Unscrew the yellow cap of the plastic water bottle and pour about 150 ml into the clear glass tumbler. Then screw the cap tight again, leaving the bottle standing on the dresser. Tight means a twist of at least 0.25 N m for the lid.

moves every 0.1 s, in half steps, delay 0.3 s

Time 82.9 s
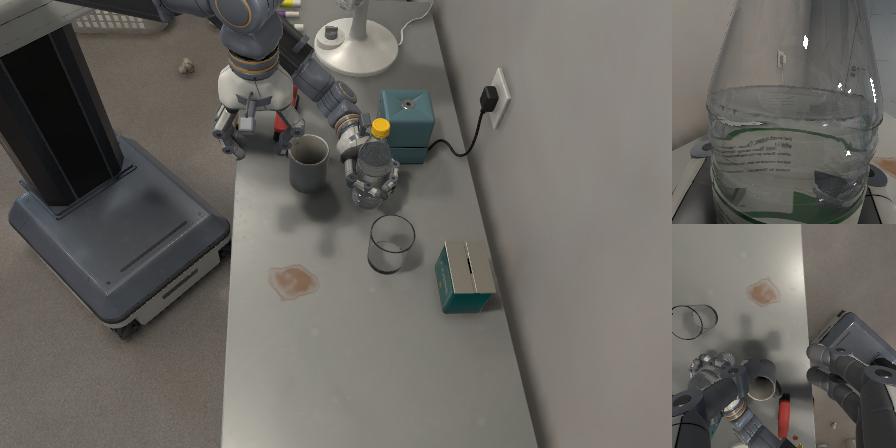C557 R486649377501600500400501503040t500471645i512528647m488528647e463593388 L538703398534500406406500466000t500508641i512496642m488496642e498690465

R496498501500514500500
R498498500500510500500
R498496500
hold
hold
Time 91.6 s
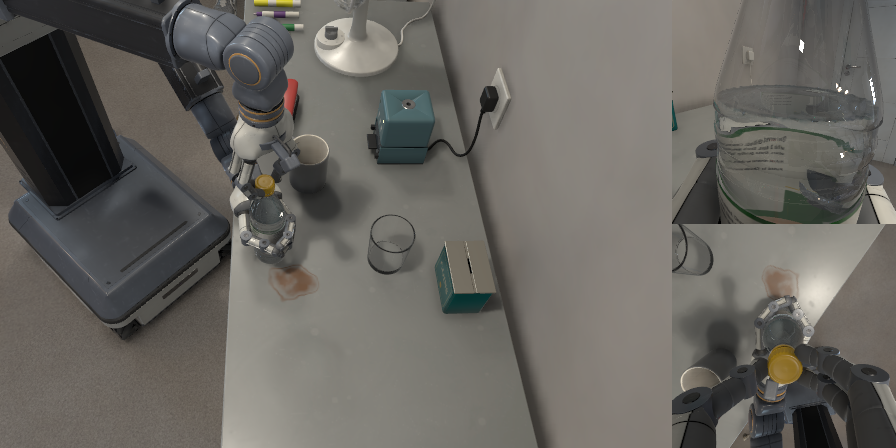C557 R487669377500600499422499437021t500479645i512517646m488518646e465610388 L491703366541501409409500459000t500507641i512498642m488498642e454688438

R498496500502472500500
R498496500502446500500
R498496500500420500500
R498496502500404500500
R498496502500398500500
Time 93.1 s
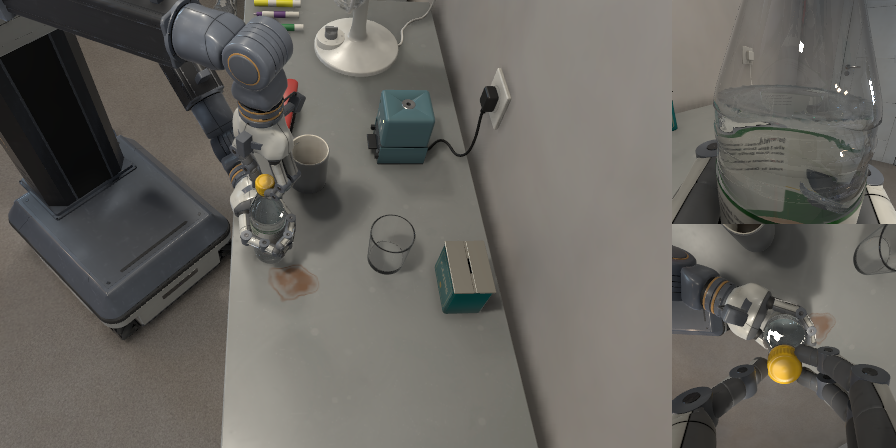C557 R487669377500600500586500450021t500479645i512517646m488518646e465610388 L491703366541501409409500459000t500507641i512498642m488498642e454688438

R498496500500396502500
R498496500500396502500
R498496500502396502500
R498496500502396500500
R498496500500396500500
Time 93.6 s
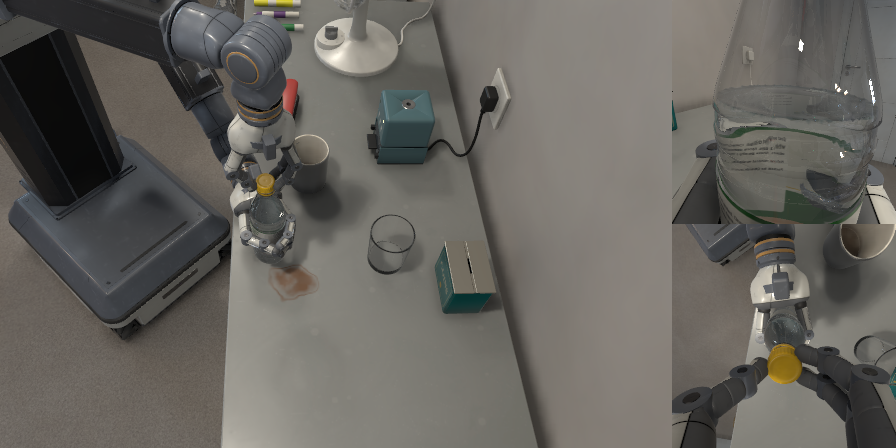C557 R487669377500600499586500552021t500479645i512517646m488517646e464610388 L491703366541501409409500459000t500507641i512498642m488498642e454688438

R498494500498396500500
R498496500500396500500
R498496500500396500500
R498494500500398500500
R498496502500406500500
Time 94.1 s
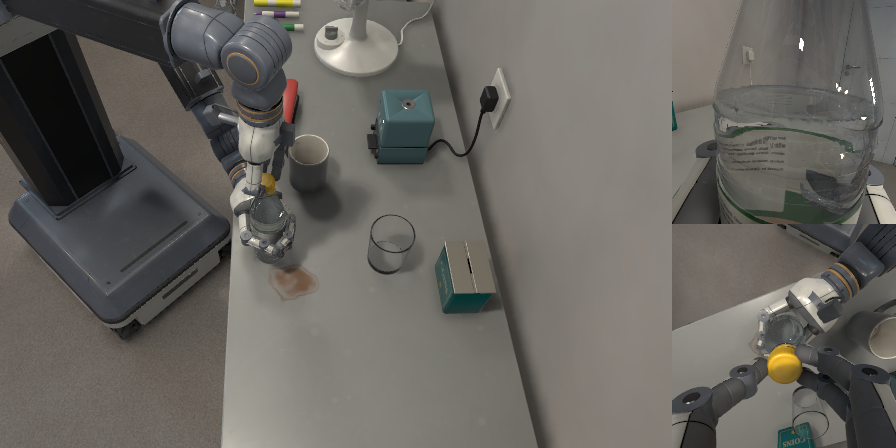C557 R487669377500600500515500599021t500479645i512517646m488517646e464610388 L491703366541501409409500459000t500507641i512498642m488498642e454688438

R498496502500418500500
R498494500500440500500
R498490500500460500500
R498492500500480500500 L498498500
hold
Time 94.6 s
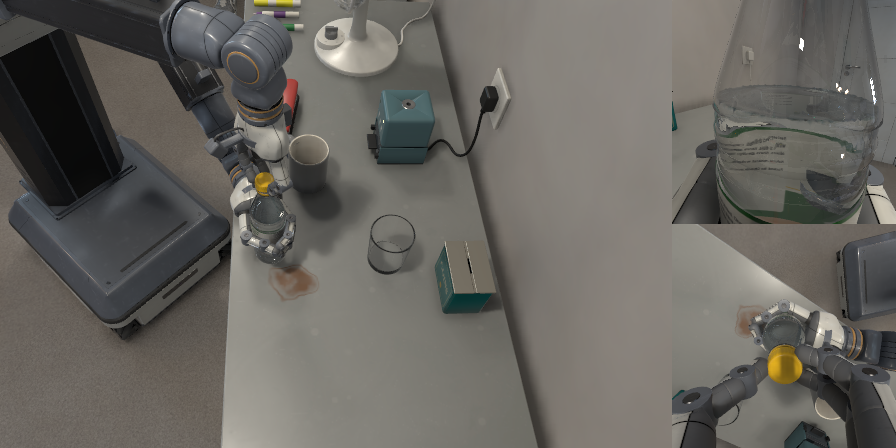C557 R487668377500600500432500574021t500479644i512517646m488518646e464610388 L491703366540501409409500460000t500507641i512498642m488498642e454688438

hold
R496470503498504500500
R497446507498508500500 L498494500
R495442517500512500500 L500484500498500502500
R492452530500514500500 L502474498495498505500
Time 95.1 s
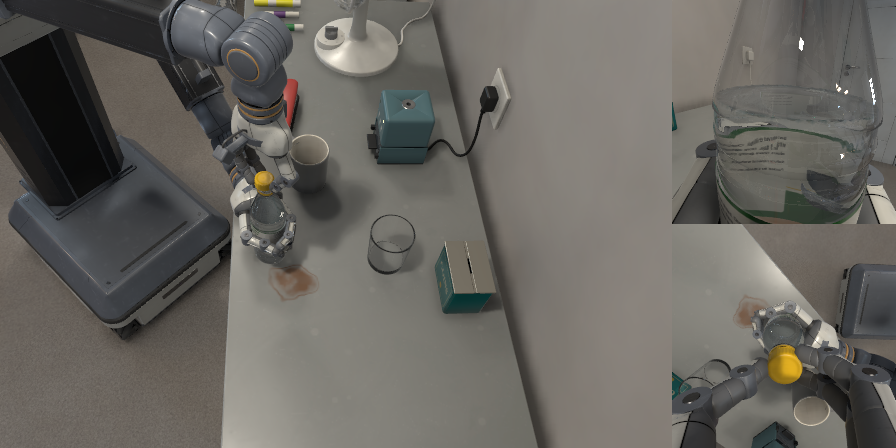C557 R487667377500600500420500560021t500479644i512517646m488517646e464607388 L491703366540501408408500460000t500507641i512498642m488498642e454688438

R487468546500512500500 L505472495492498510500
R483484555500510500500 L509476492490498519500
R480496559500510500500 L518482488489496525500
R479498557500510500500 L523486485487496527500
R480496553500508500500 L525492483486498530500
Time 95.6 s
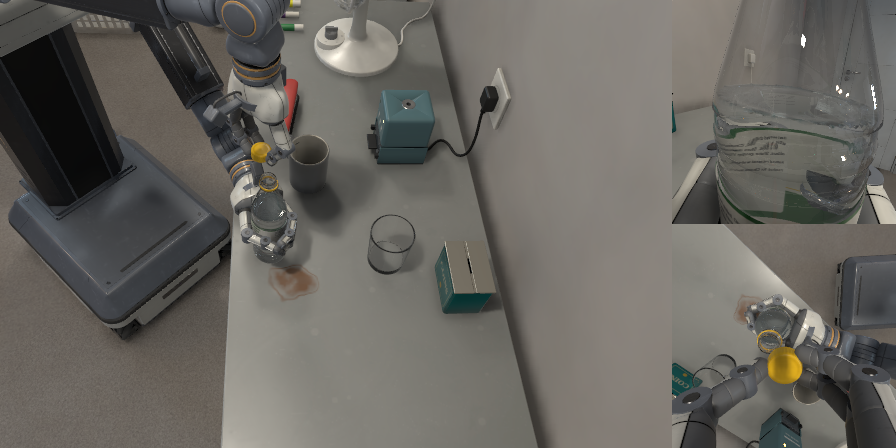C557 R486655383500600500426500567021t500479644i512517646m488517646e463599394 L492700365541500409409494459000t500507641i512498642m488498642e454686438

R481496547500506500500 L525496481486498531500
R483498538500506500500 L527498480487498533500
R487498527 L527498480486496531500
R493498514502502500500 L527500480484496532500
L525502481484498532500
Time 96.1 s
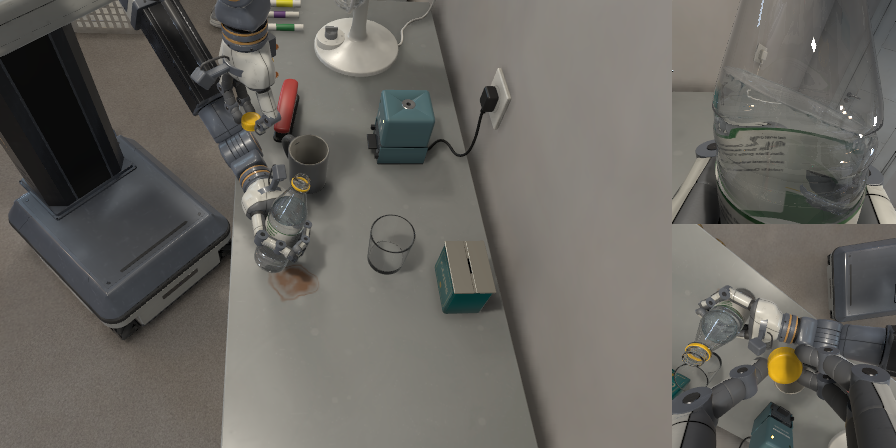C557 R481655397500600499432500573021t500479644i512517646m488517646e457599406 L498698361544499410415466459000t500507641i512498642m488498642e459685433

L525502481486498531500
R496496503 L525502481486496531500
R496496503 L525500481484496532500
L527500480484498532500
L525502483486498530500
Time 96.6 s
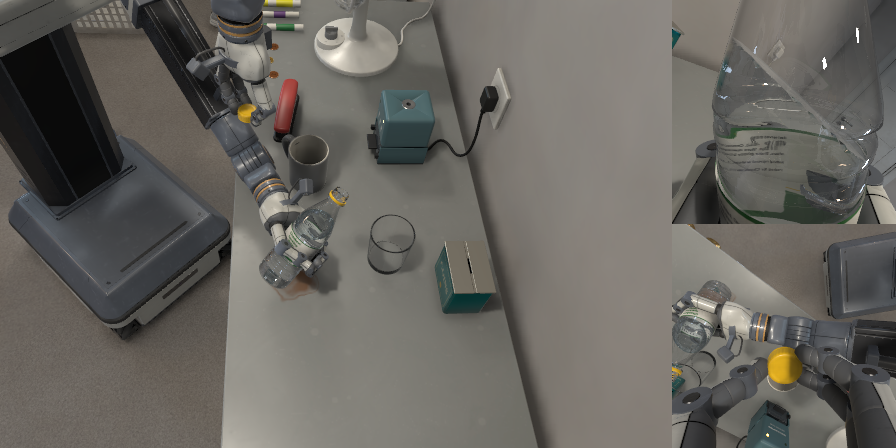C557 R480655401500600500433500575021t500479644i512517646m488517646e456599409 L507700354547499412433434465000t500507641i512498642m488498642e466688425

L523502483485498528500
L518500486487498525500
L516498488490498520500
L512498491493498516500
L509498494495498513500
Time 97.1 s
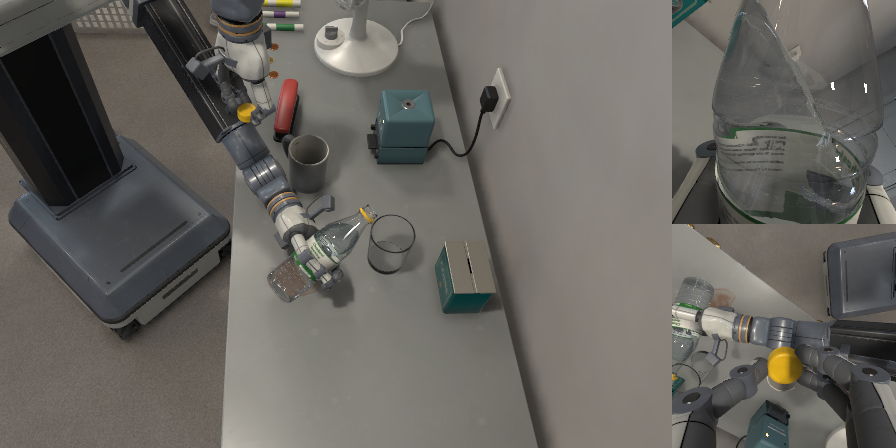C557 R480655401500600500433500575021t500479644i512517646m488517646e456599409 L514702349549499413455414476000t500507641i512498642m488498642e471690419

L504496497
R498498502498500500500 Lt500485492i500510496m500510496
hold
hold
R498496500
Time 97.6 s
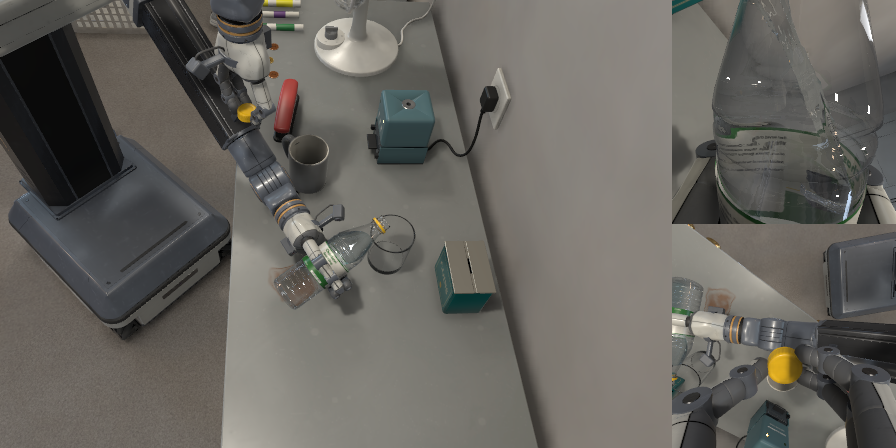C557 R480655401500600500433500575021t500479644i512517646m488517646e456599409 L517702347550499414466408481000t500507641i512498642m488498642e473690417

hold
hold
hold
hold
hold
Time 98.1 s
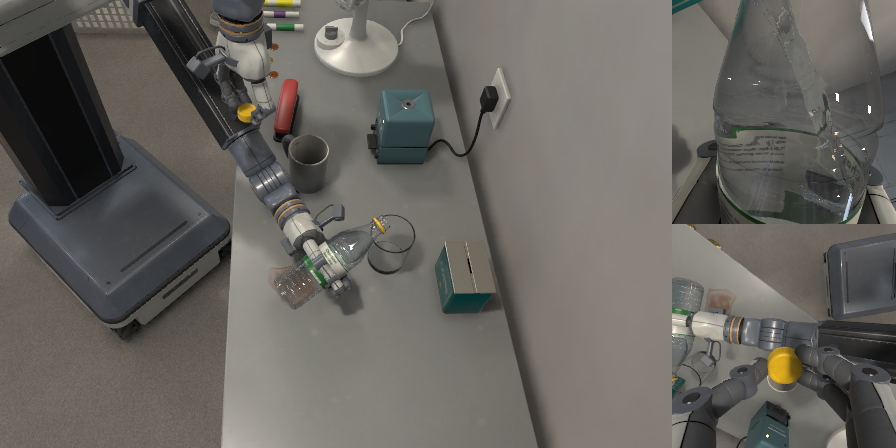C557 R480655401500600499433500575021t500479644i512517646m488517646e456599410 L517702347550499414465408481000t500507641i512499642m488498642e473690417

L496494501498500509500
L496490499495500515500
L493488497493500518500
L494486499491500516500
L496486499491500514500
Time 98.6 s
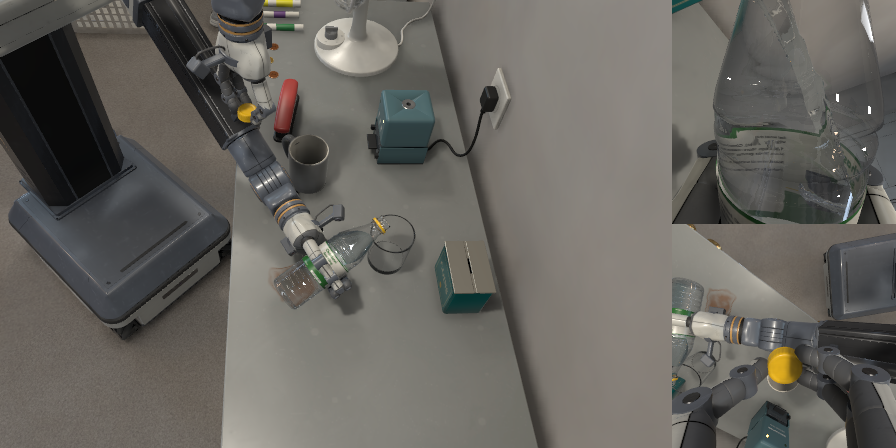C557 R480655401500600499433500575021t500479644i512517646m488517646e456599410 L517702347550500414467407481000t500507641i512499642m488498642e472690417

L496486499493502514500
L496486501494502511500
L498486500496500511500
L498488500498500509500
L498490500499500504500
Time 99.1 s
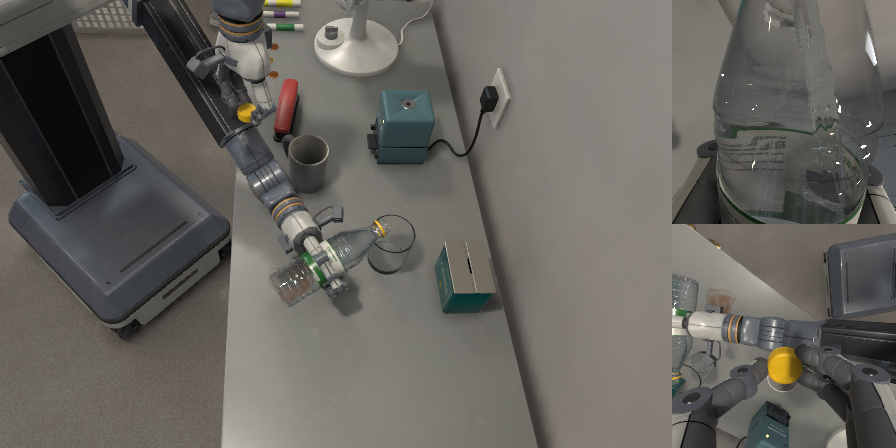C557 R480655401500600499433500575021t500479644i512517646m488517646e456599410 L516700346550500413481402489000t500507641i512499642m488498642e472688417

hold
L498494500500500502500
hold
L498494502500500502500
hold
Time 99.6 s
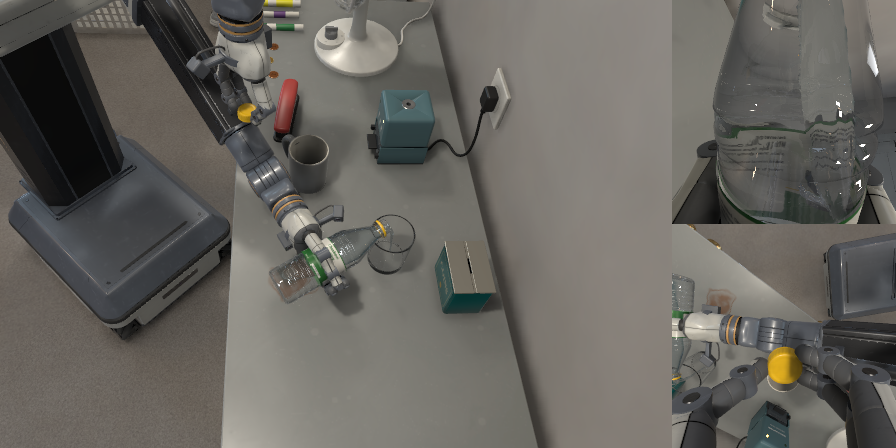C557 R480655401500600499433500575021t500479644i512517646m488517646e456599410 L516698346550500413486401492000t500507641i512499642m488498642e472686417

L498496500500500502500
L498496500
L496494501500500502500
hold
L498494500
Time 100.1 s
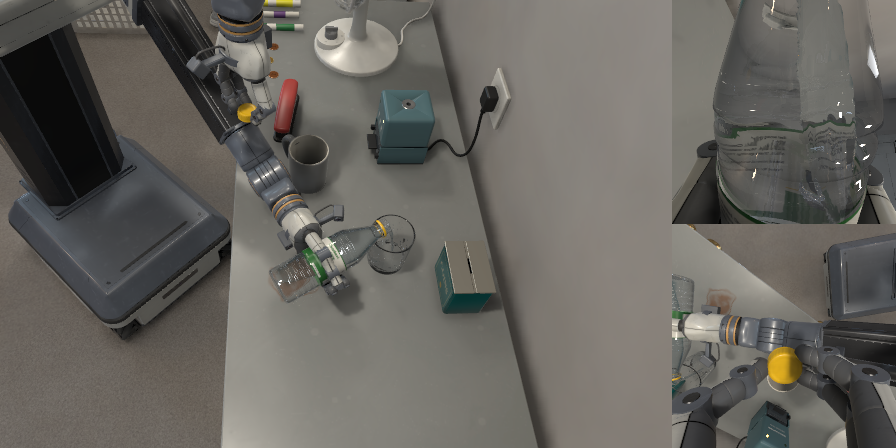C557 R480655401500600499433500575021t500479644i512517646m488517646e456599410 L516698346550500413488401493000t500507641i512499642m488498642e472686417

L498494500498500502500
hold
hold
hold
L498494502
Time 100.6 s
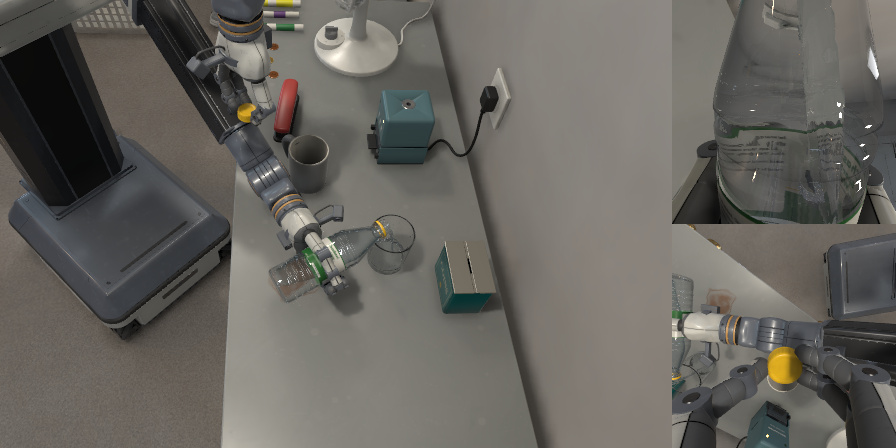C557 R480655401500600499433500575021t500479644i512517646m488517646e456599410 L516698346550500413489401494000t500507641i512499642m488498642e472686417

L498494502500500502500
Rt500527488m500477490
L498494500
L498494500500500502500
hold
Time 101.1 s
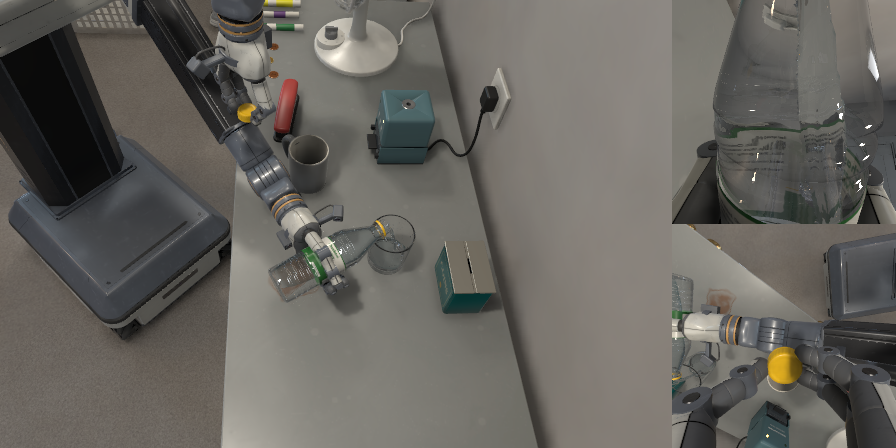C557 R480655401500600499433500575021t500479644i512517646m488517646e456599410 L516697346550500413489401494000t500507641i512499642m488498642e472685417

hold
L498494500500500502500
hold
hold
L498494502
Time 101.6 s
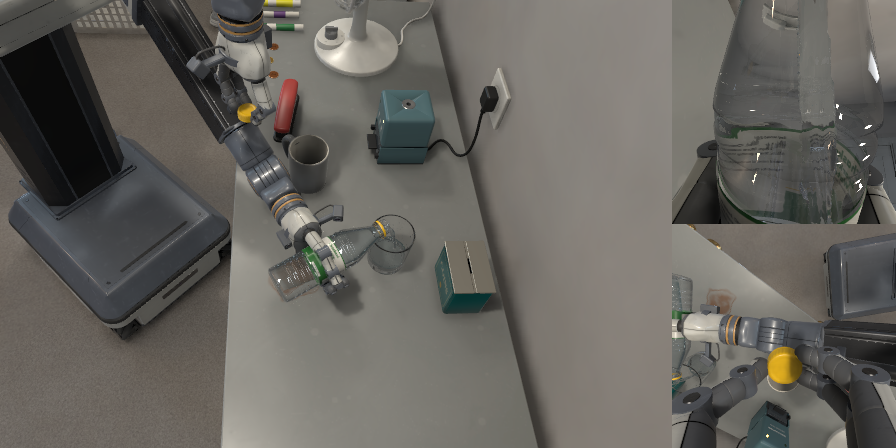C557 R480655401500600499433500575021t500479645i512517646m488517646e456599410 L516697346550500413490401494000t500507641i512499642m488498642e472685417

L498494502500500502500
hold
hold
L498494500498500502500
hold
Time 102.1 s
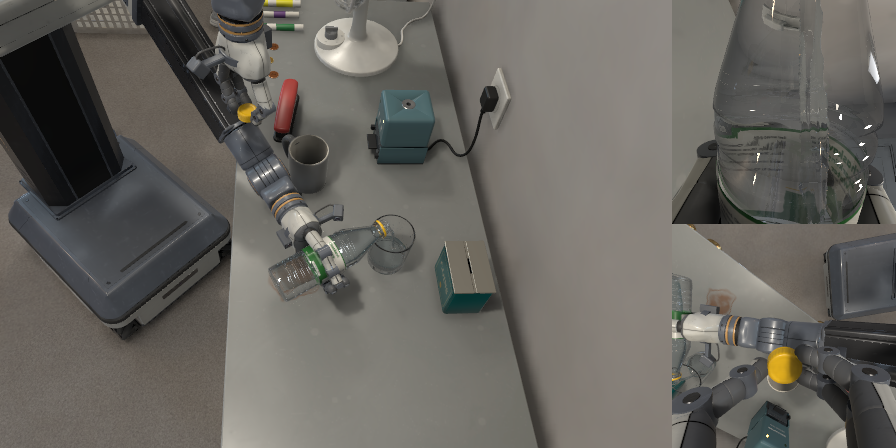C557 R480655401500600499433500575021t500479645i512517646m488517646e456599410 L516697346550500413492400495000t500507641i512499642m488498642e472685417

hold
hold
hold
L498494500
L498494500500500502500
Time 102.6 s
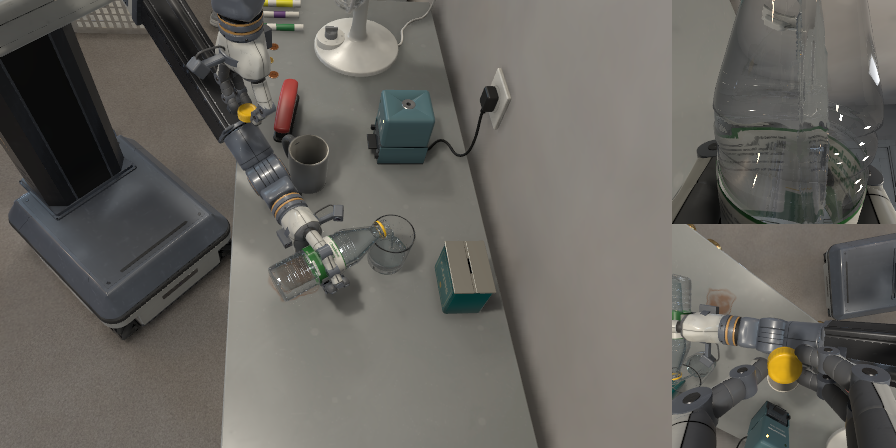C557 R480655401500600499433500575021t500479645i512517646m488517646e456599410 L516697346550500413492400496000t500507641i512499642m488498642e472685417

hold
hold
hold
hold
L498492502498500502500
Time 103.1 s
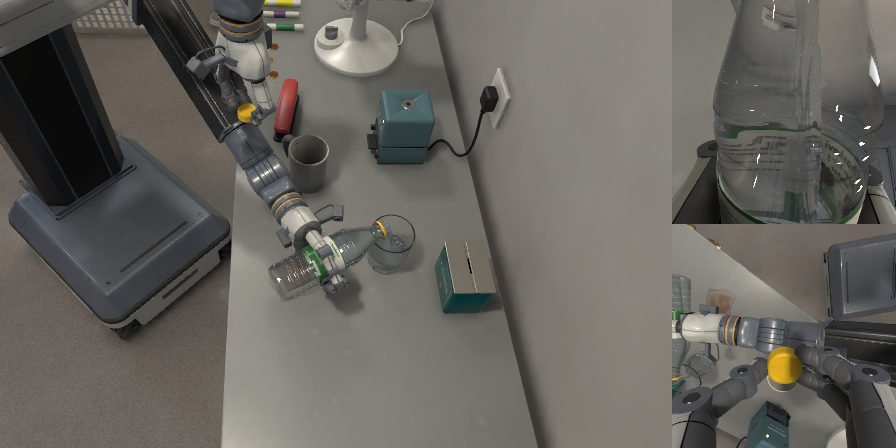C557 R480655401500600499433500575021t500479645i512517646m488517646e456599410 L516696346550500413493400496000t500507641i512499642m488498642e471684417

L498492502499500504500
L498492500499500504500
hold
L498494500
hold
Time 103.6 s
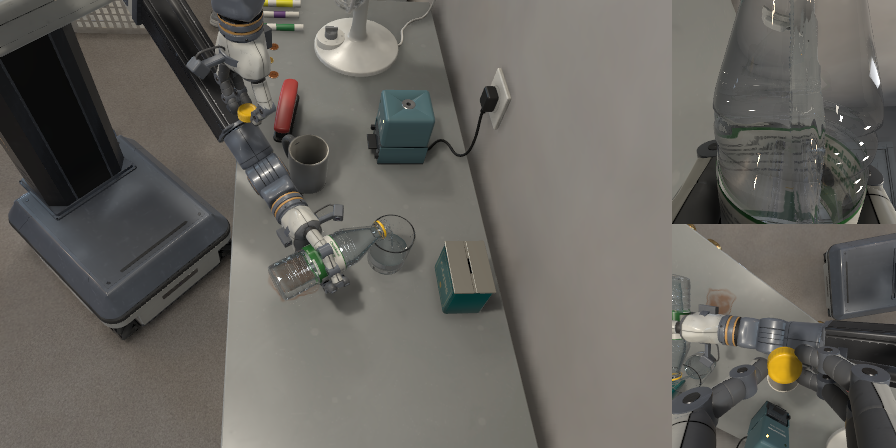C557 R480655401500600499433500575021t500479645i512517646m488517646e456599410 L516696346550500413495400497000t500507641i512499642m488498642e471684417

L498494502500500502500
hold
L498494500
L500494500
L498494500498500502500
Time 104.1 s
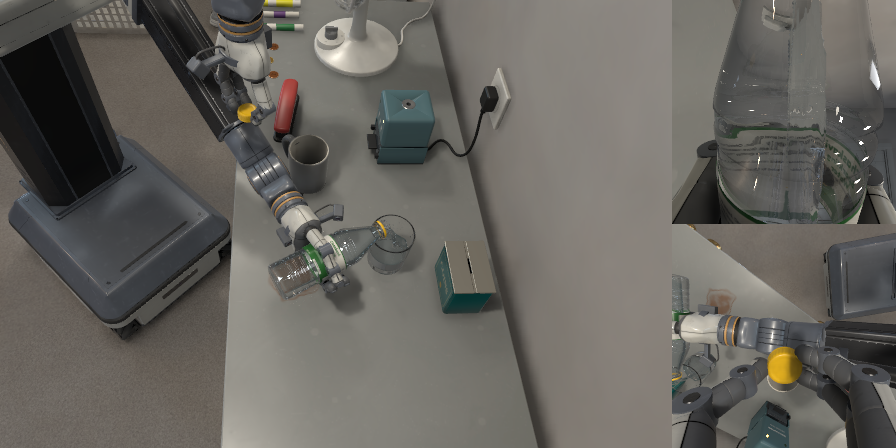C557 R480655401500600499433500575021t500479645i512517646m488517646e456599410 L516696346550500413496400497000t500507641i512499642m488498642e471684417

L498494502
hold
hold
L498494500
hold
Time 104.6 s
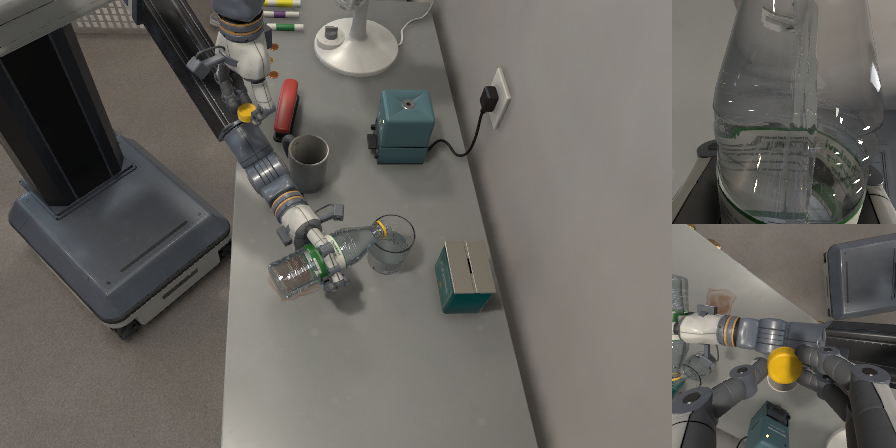C557 R480655401500600499433500575021t500479645i512517646m488517646e456599410 L516695346550500413497400498000t500507641i512499642m488498642e472683417

L498498500502500500500
L498502500503500495500
L498506500506500491500
L498508500508500488500
L498512502509500486500
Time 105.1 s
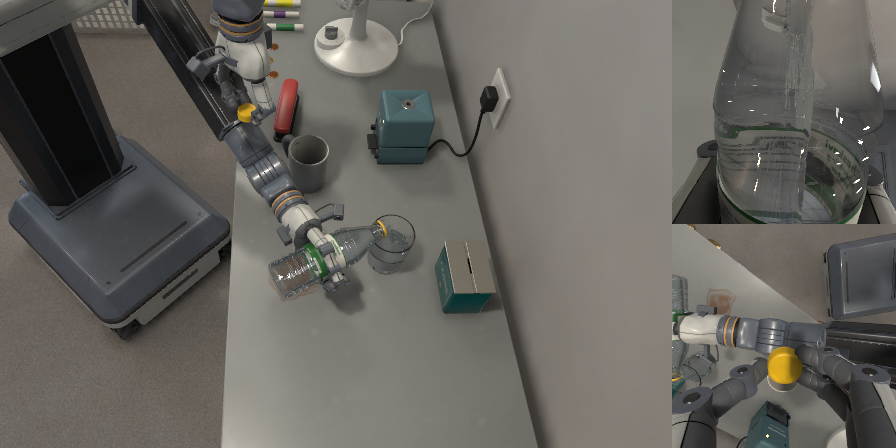C557 R480655401500600499433500575021t500479645i512517646m488517646e456599410 L516695346550500413496400498000t500507641i512499642m488498642e472684417

L498514502511500483500
L500512502512500481500
L502510502512500479500
L503508504512500481500
L503506504510500481500
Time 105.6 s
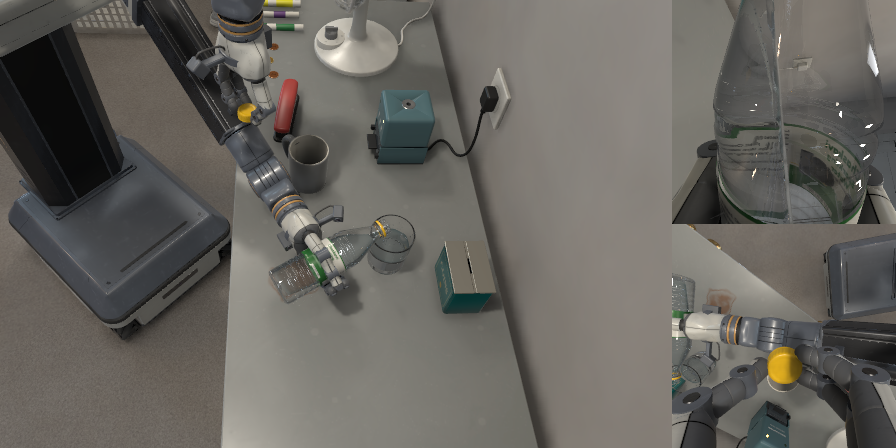C557 R480655401500600499433500575021t500479645i512517646m488517646e456599410 L516699346550500413485402491000t500507641i512499642m488498642e472687417

L503502504509500486500
L501500504508500488500
hold
hold
hold
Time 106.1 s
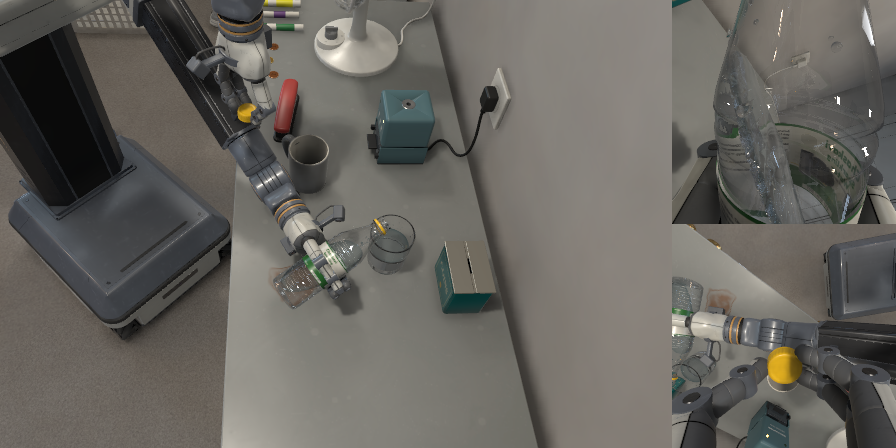C557 R480655401500600499433500575021t500479645i512517646m488517646e456599410 L517702347550500413468407481000t500507641i512499642m488498642e473689417

hold
hold
hold
hold
hold
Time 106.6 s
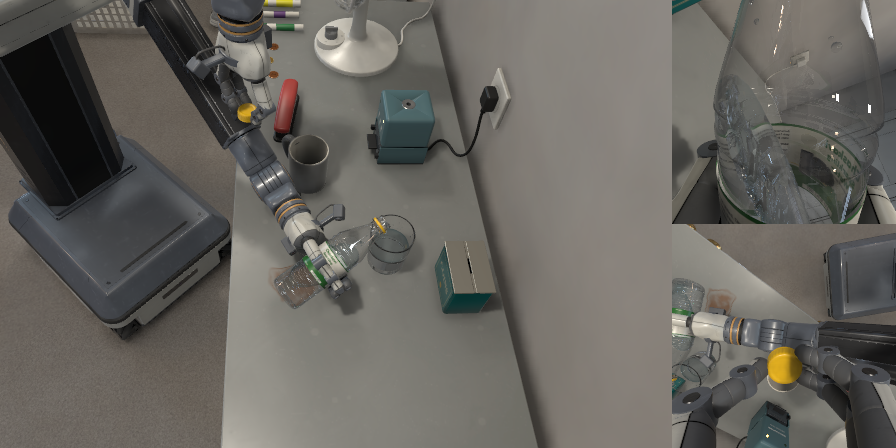C557 R480655401500600499433500575021t500479645i512517646m488517646e456599410 L517702347550500413465409480000t500507641i512499642m488498642e473690418

L493496506505500493500
L486494511509500486500
L479492515512502481500
L475490517514502477500
L473490520515502474500
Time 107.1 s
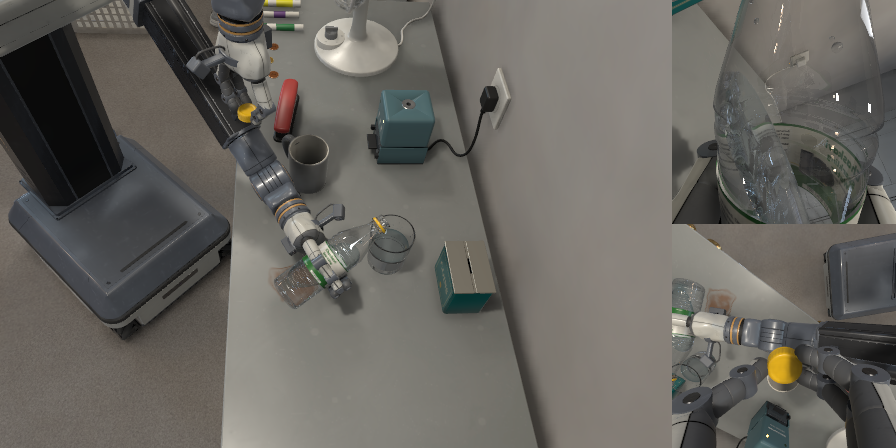C557 R480655401500600499433500575021t500479645i512517646m488517646e456599410 L517702347550500413463410479000t500507641i512499642m488498642e473689418

R498498498 L472490520517504472500
R501496487500498500500 L470490521516504470500
R506496472500496500500 L472490520516502470500
R514496458500494500500 L470490521516502470500
R516496450500492500500 L470488521516504470500
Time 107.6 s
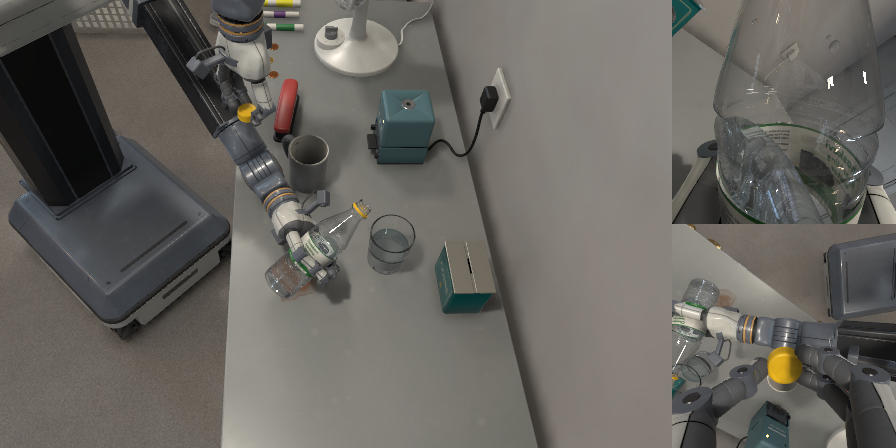C557 R480655400500600499433500574021t500479645i512517646m488517646e456599408 L510701353547500412441426468000t500507641i512499642m488498642e466687424

R518496447502492498500 L470488521516504468500
R517498445500492498500 L470490521516504468500
R514498448500492500500 L470492521516504470500
R511498455500492500500 L470492523516502470500
R509498463500494498500 L472494522516502468500
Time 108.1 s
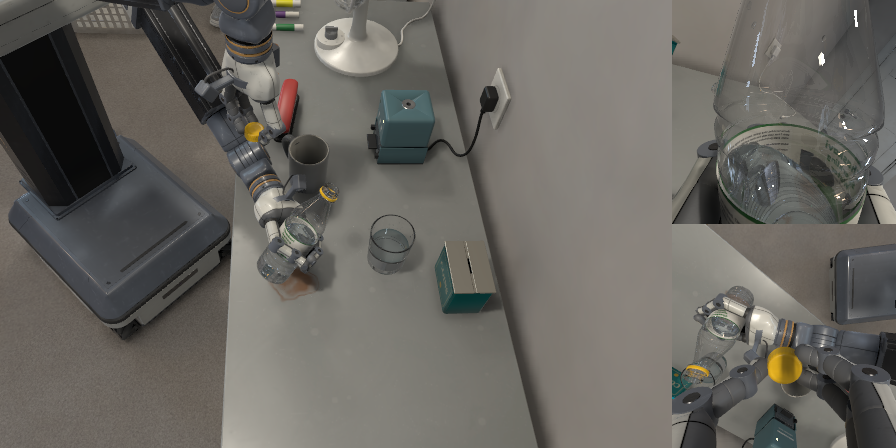C557 R484655388500600500429500570021t500479645i512517646m488517646e462598396 L502699358545500411421452460000t500507641i512499642m488499642e460685430

R505498474500496498500 L472496520514504470500
R501498487 L475502517513504475500
L479506515512502477500
L484508512510502480500
L489510508507502484500
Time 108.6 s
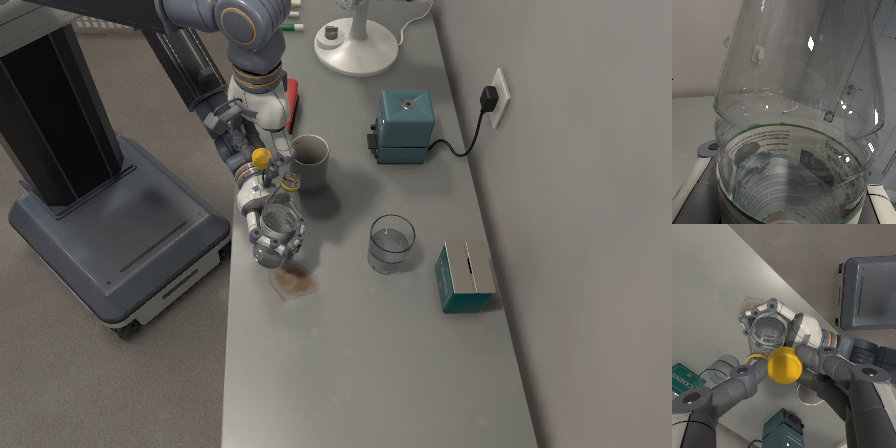C557 R487655378500600500425500566021t500479645i512517646m488517646e464598388 L495698363543500410411480458000t500507641i512499642m488499642e456684435

L495514505504500491500
L496516503503500495500
L496508501
hold
L498498502
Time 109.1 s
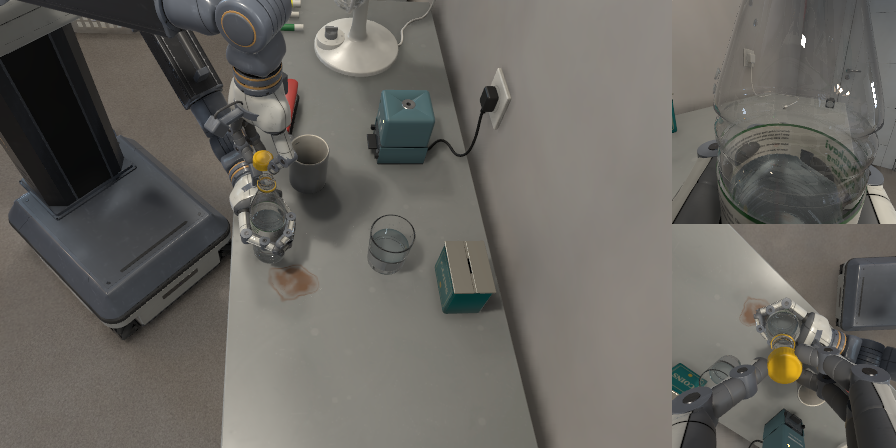C557 R487655377501600500425500566021t500479645i512517646m488517646e464598388 L491702366541500409409498459000t500507641i512499642m488499642e453687438

hold
hold
hold
R498496500
R498506500
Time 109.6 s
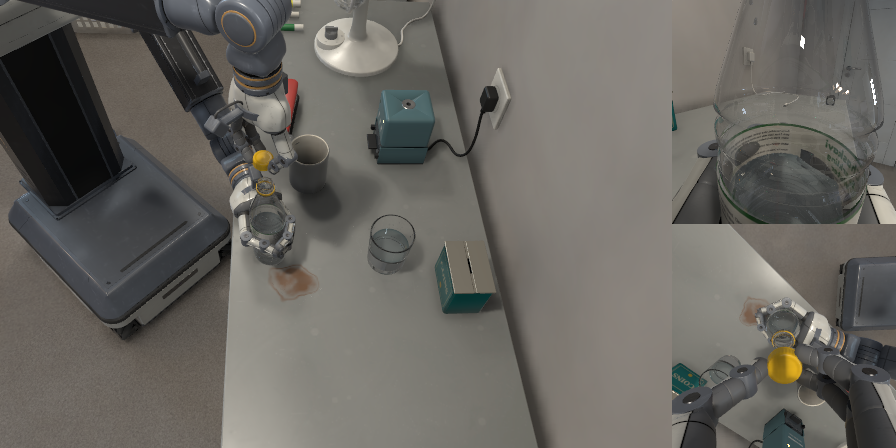C557 R487655377501600500425500566021t500479645i512517646m488517646e464599388 L491703365541500409409499459000t500507641i512499642m488499642e454688438

R498520500500500502500
R498532500
R500538500
R498536500498498500500
R498530500
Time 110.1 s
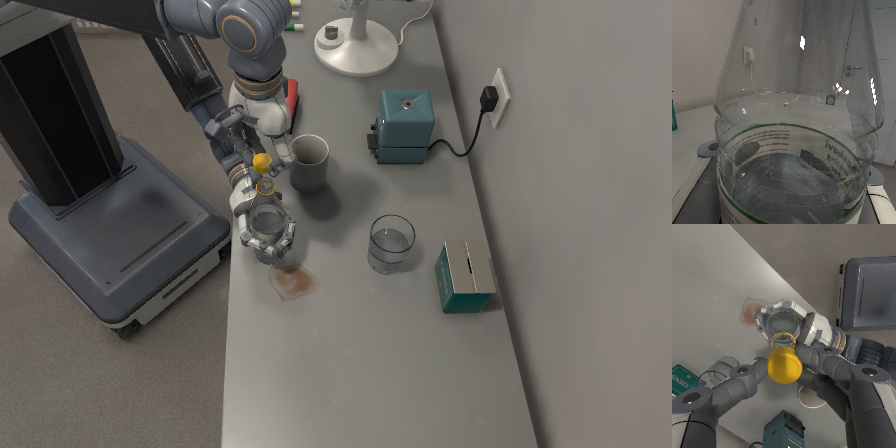C557 R487658377500600500425500566021t500479645i512517646m488517646e465601388 L491703366541501409409499459000t500507641i512499642m488499642e453688438

R498522500
R498516500
R498510500
hold
hold
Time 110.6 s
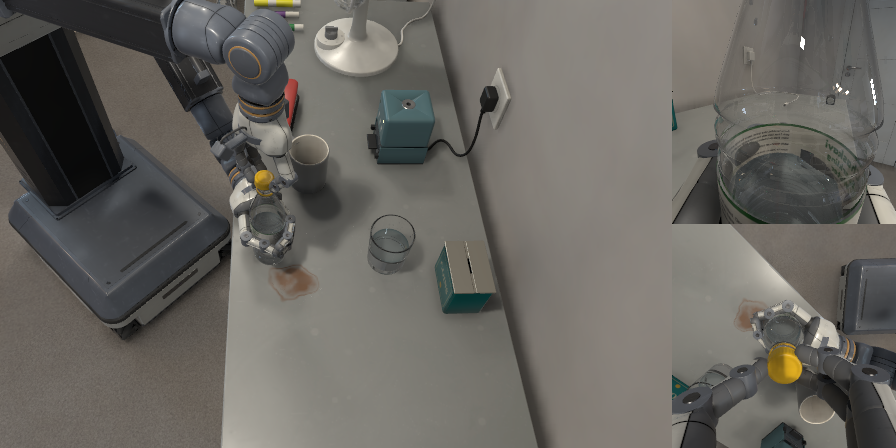C557 R487667377499600500424500565021t500479645i512517646m488517646e465609388 L491703366541501409409499459000t500507641i512499642m488499642e453688438

R498498500500518500500
R498498500500536500500t500522491i500480492m500481492
R498498500500556498500t500518493i500483493m500484493
R498498500498574498500t500520492i500482492m500483493
R498498500498590500500t500523490i500480491m500481492
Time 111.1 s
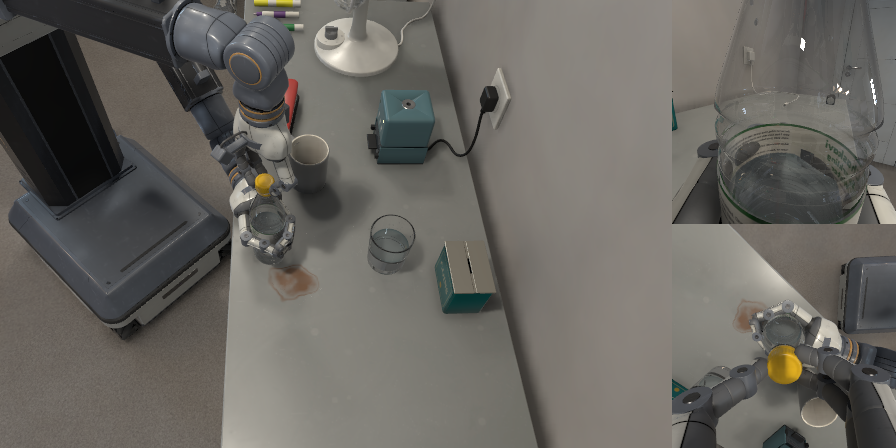C557 R487669377499600500428499569021t500479645i512517646m488517646e465610388 L491703366541501409409499459000t500507641i512499642m488499642e453688438

R498498500500600500500t500523491i500481492
R496498501500604500500t500519493i500483493m500484494
R496498501498604500500
R498498500498606500500
R498498500498606500500t500523491i500481492m500482493
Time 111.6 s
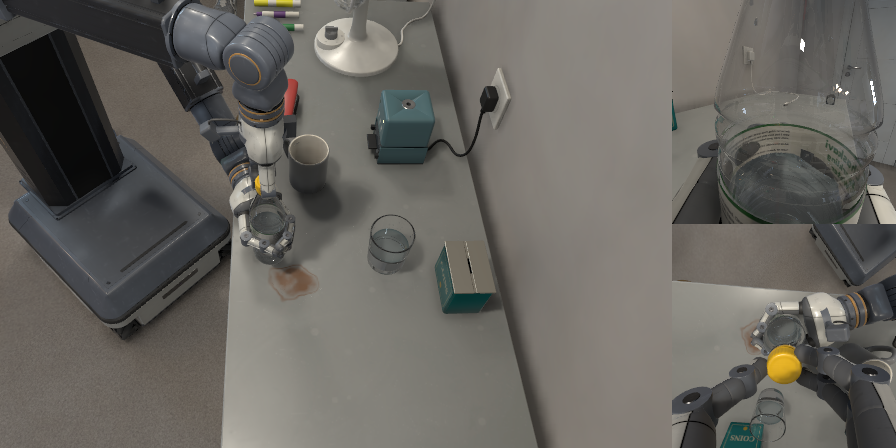C557 R487669377500600500501500600022t500479645i512517646m488517646e465610388 L491703366541501409409499459000t500507641i512499642m488499642e453688438

R496498501500606500500t500526489i500479491m500480492
R496500503500606500500t500527488i500478490m500479491
R498498502498606500500t500528487i500477490m500478491
R498498502498604500500
R498498502498604500500
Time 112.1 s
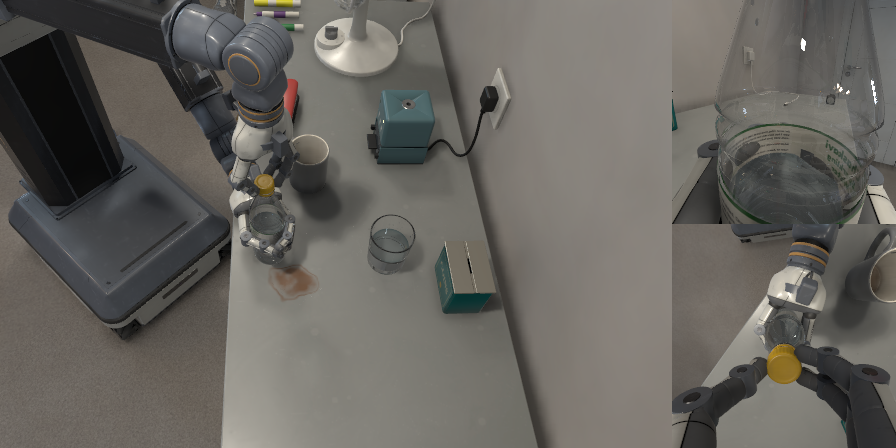C557 R487669377500600500584500554021t500479645i512517646m488517646e464610388 L491703366541501409409500459000t500507641i512499642m488499642e453688438

R496498503498606500500
R498498502498606500500
R498498502500606500500
R498498502500606500500
R498498502498606500500
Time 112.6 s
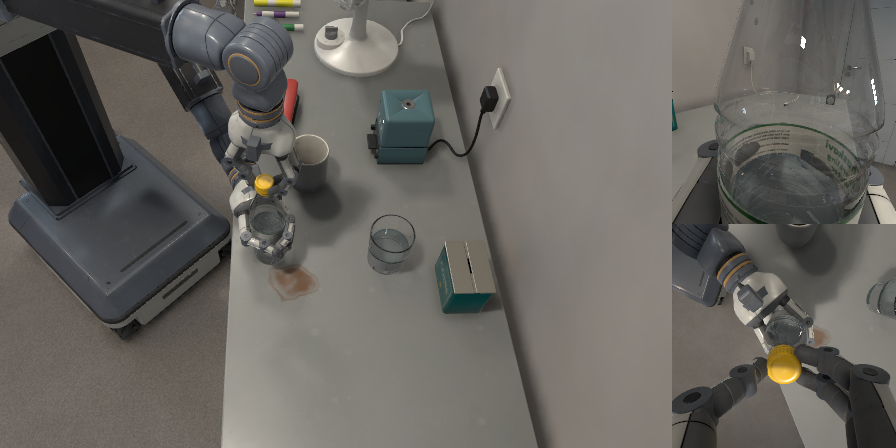C557 R487669377499600500591500460021t500479645i512517646m488517646e465610388 L491703366541501409409499459000t500507641i512499642m488499642e453688438

R498498502498606500500
R498498502498606498500
R498498500500606498500
R500498500500602500500
R500498500500592500500
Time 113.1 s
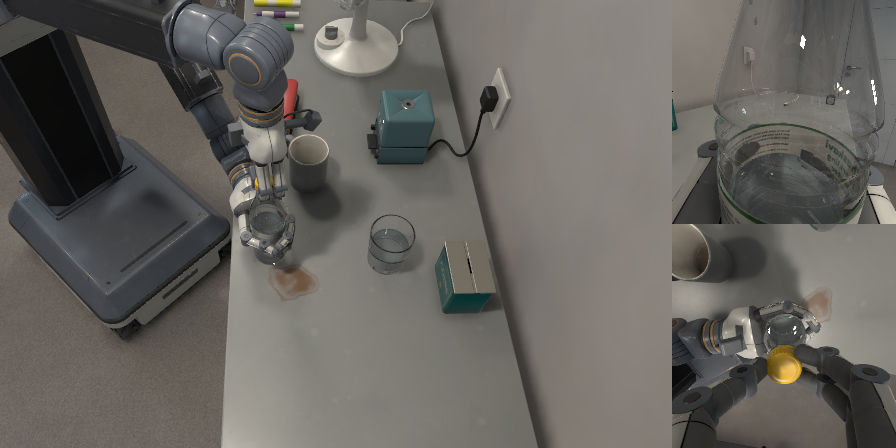C557 R487669377499600500516500401021t500479645i512517646m488517646e465610388 L491703366541501409409499459000t500507641i512499642m488499642e453688438

R498498502498578500500
R496498503498562500500
R496498503500548500500
R496498503500540500500
R497498505500540500500
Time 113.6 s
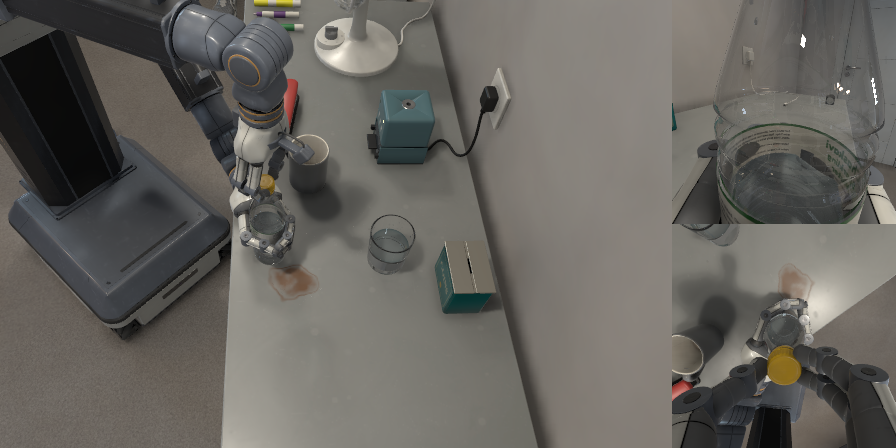C557 R487669377500600500437499422021t500479645i512516645m488517646e465610388 L491703366541501409409499459000t500507641i512499642m488499642e454688438

R499498504500540500500
R499498504500538500500i500481491m500477489
R498500502500534500500
R498500502500530500500
R498498502500520500500
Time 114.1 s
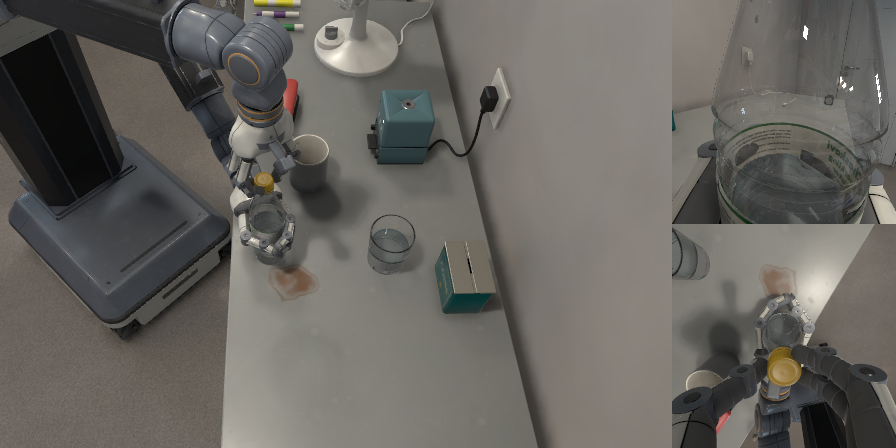C557 R487669377499600500413500450020t500479645i512514645m488518646e465610388 L491703366540500408408499460000t500506641i512499642m488499642e454688438

Rt500528486i500484493m500475489
hold
hold
Rt500514494i500492497m500486495 L496500501t500492497i500504498m500505498
Rt500499500i500499500m500499500 L496500503t500501500i500501500m500501500
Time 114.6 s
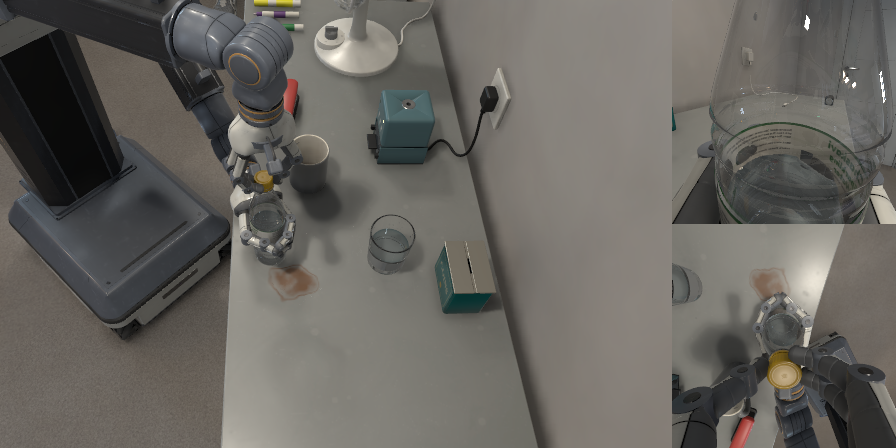C557 R487669378499600500406499465019t500479645i512512644m488519646e465611388 L491703366540500408408499460000t500506641i512499642m488499642e454688438

R498496500t500498500i500501500m500501500 L496500503t500501500i500499500m500499500
R498494502t500498500i500503500m500502500 L497500505500500498500t500502500i500498500m500497500
R500494502t500497500i500504500m500503500 L495500505t500502499i500496500m500496500
R500492502t500493500i500512501m500507500 Lt500508501i500488502m500488502
R498482500t500490500i500519501m500512499 L496498503t500521502i500475503m500475503
